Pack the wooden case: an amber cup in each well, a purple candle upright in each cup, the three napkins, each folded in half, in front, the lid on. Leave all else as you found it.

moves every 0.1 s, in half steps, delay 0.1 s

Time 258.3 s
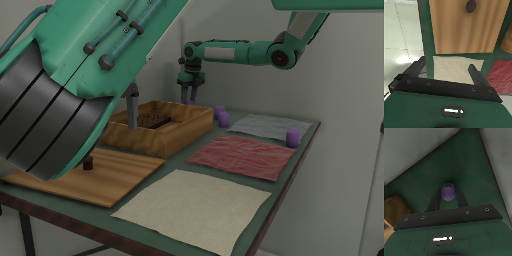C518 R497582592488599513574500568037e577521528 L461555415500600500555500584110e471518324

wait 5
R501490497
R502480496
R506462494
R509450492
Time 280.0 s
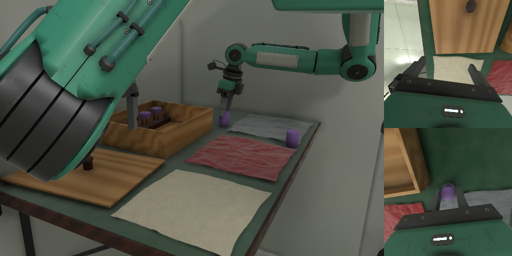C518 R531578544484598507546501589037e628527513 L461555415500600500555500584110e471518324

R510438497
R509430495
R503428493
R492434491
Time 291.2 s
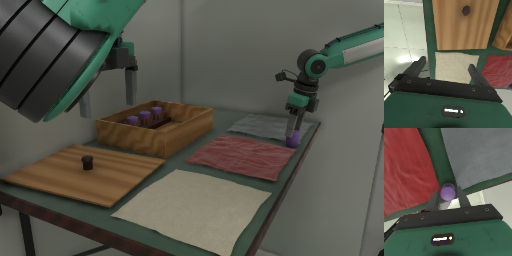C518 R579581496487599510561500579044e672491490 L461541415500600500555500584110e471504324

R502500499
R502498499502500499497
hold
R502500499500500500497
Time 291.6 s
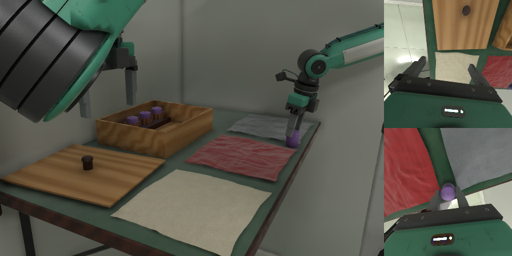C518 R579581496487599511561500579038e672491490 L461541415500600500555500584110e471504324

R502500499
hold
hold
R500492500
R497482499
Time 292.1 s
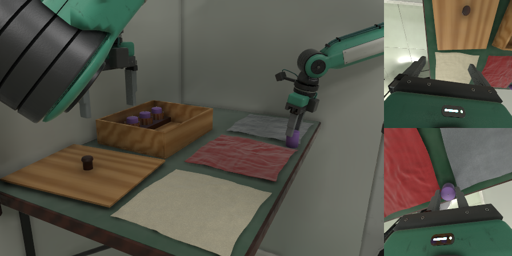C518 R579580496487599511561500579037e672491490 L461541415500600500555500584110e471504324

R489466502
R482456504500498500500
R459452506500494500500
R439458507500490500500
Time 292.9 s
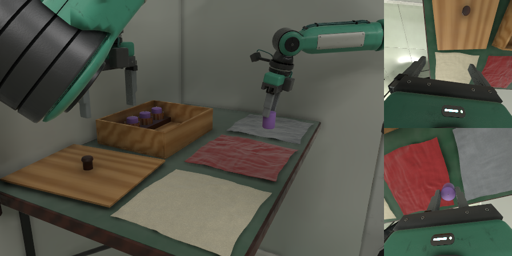C518 R555565499486599509552500586037e655504499 L461541415500600500555500584110e471504324

R409470508498486501500
R408468511499486503500
R406468511501486502500
R409472508500484500500
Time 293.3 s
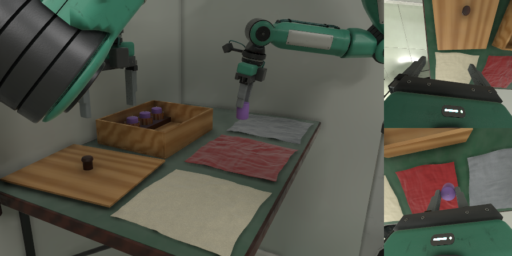C518 R535559502484599507542500591037e636514504 L461541415500600500555500584110e471504324

R408480507500482500500
R406486503500480500500
R407492501501480502500
R403496498501478502500
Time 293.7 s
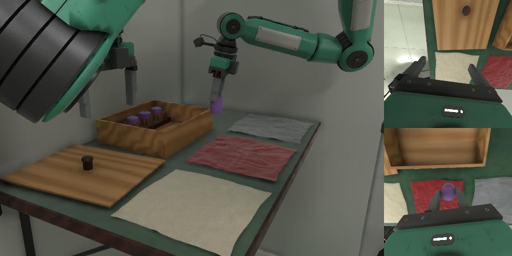C518 R515556503484599505529500596037e614520508 L461541415500600500555500584110e471504324

R403498498500478500500
R403496498498478501500
R404496500499478503500
R404496500501476502500
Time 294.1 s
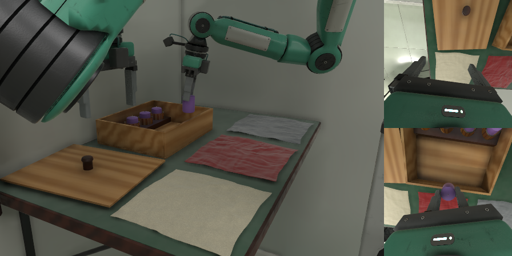C518 R493556502483599502513500599037e593520510 L461541415500600500555500584110e471504324

R406498499500476500500
R405498497500478500500
R403496498501478502500
R403496498501478502500
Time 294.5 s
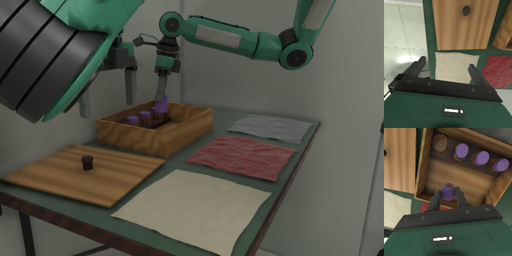C518 R472556502483599499496500600037e573517511 L461541415500600500555500584110e471504324

R406496499498478501500
R407498501499478503500
R416504500501480502500
R431514498501484502500
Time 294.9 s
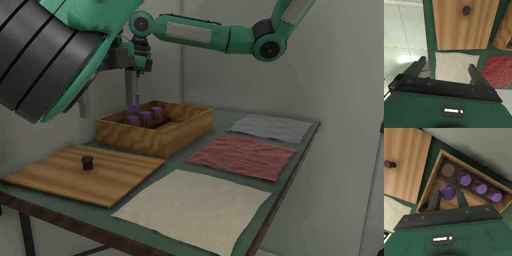C518 R452557502483599496480500598037e554510509 L460541415500600500555500584110e471504324

R451528497501490502500
R473540498
R487544498
R496538500
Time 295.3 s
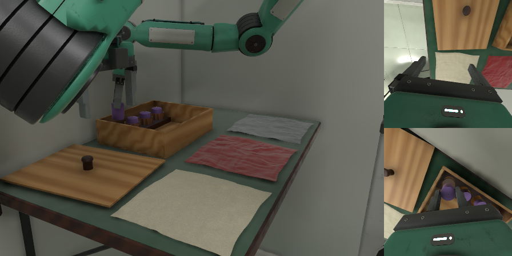C518 R444565501483599496475500597037e546508506 L460541415500600500555500584110e471504324

R499526498
R500516500500500500500
hold
hold
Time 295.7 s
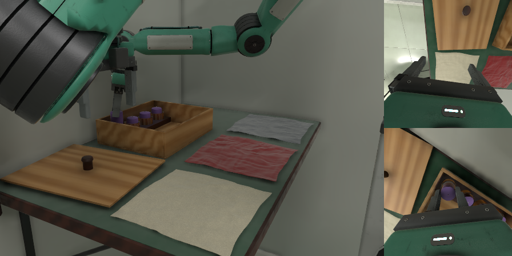C518 R443569501483599496475500597037e545508504 L460541415500600500555500584110e471504324

hold
hold
R504498500
R504500500
R504502500
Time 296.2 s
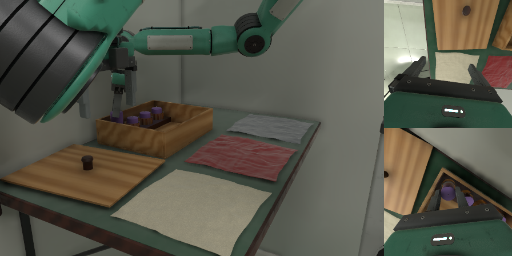C518 R443570501483599496475500597037e545508504 L461541415500600500555500584110e471504324

R504504500
R504508500
R504512500
R503516501
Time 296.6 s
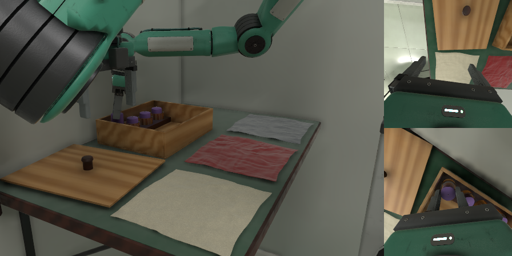C518 R444572501483599496475500597037e546509504 L461541415500600500555500584110e471504324

R503520501
R502522499
R503520501
R502514499
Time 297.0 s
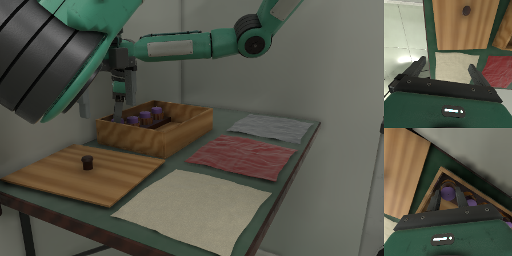C518 R444577501483599496475500597037e545509502 L460541415500600500555500584110e471504324

R503510501
hold
hold
hold
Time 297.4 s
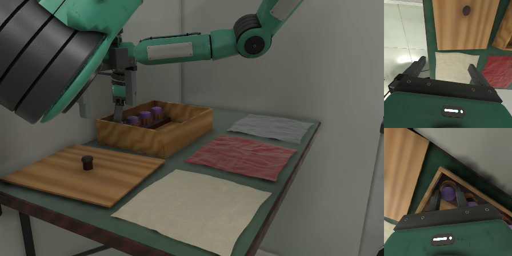C518 R444578501483599496475500597037e545509502 L461541415500600500555500584110e471504324

R503498501500500500509
hold
hold
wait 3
R504490500
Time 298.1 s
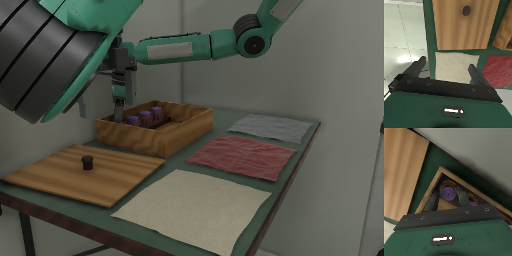C518 R444578501484599496475500597046e545509502 L461541415500600500555500584110e471504324

R507480500
R513466502
R519454500
R527446495500498500500 L506500499500504500500
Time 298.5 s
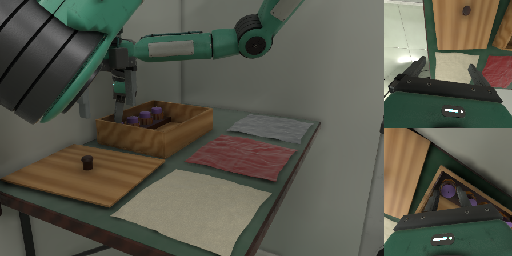C518 R445573501483599496475500597046e548510504 L460541415500600500555500584110e471504324

R535450488500494500500 L508502498500508500494
R540462478501490497500 L512508493500516500500
R546478465501486497500 L517512490500524500493
R546492456502484496500 L519514486500530500500
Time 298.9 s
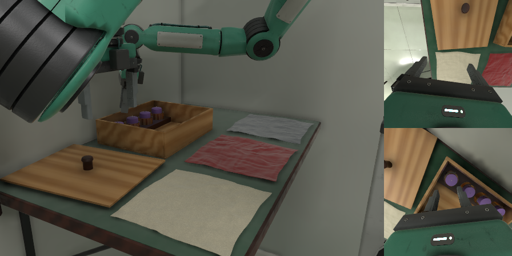C518 R452564497485599495470500595046e555512507 L462543414500600500562500579099e471503322

R547498450502482496500 L521516485500532500495
R546500449502480496500 L521518485500534500500
R545502451502480496500 L522518486500534500494
R546502449502480496500 L522516486500534500500
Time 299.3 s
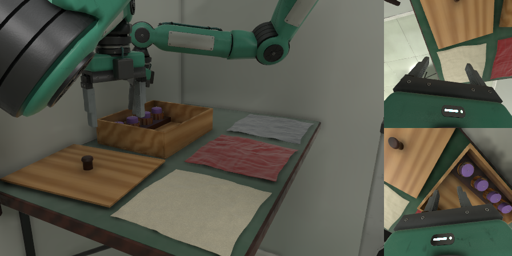C518 R462564487487599495457499590046e561515506 L466547411500600500579500561088e470500318

R546502449502482496500 L521516488500534500495
R546502449501482497500 L521516485500534500500
R545500451501480497500 L521516485500532500495
R547500450502480496500 L522516486500532500500
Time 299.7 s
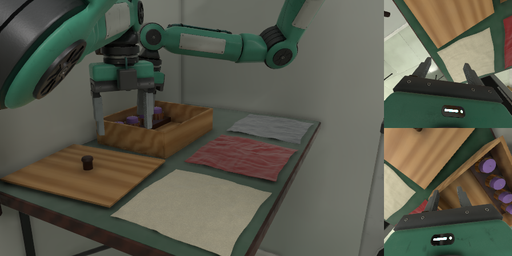C518 R471564476490599495445498583046e566518505 L470551407500600500592500539078e470498314

R547502450502480496500 L522518486502534499494
R545502451502482496500 L519516486500534500500
R544502450502482496500 L521516485500534500495
R544500450502480496500 L522516486500532500500
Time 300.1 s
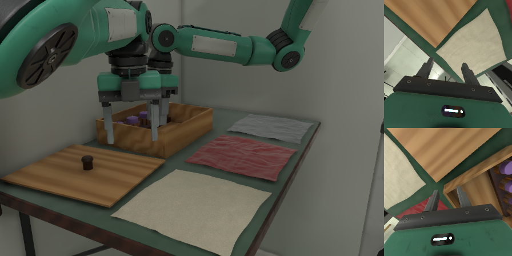C518 R481565465493600496433498575046e570519504 L474555404500600500599500515067e470495312

R547500450502480496500 L522518486500534500495
R547502450502480496500 L522518486500534500500
R546502449501480497503 L521516485500534500494
R544500450501482497500 L521516485500534500500
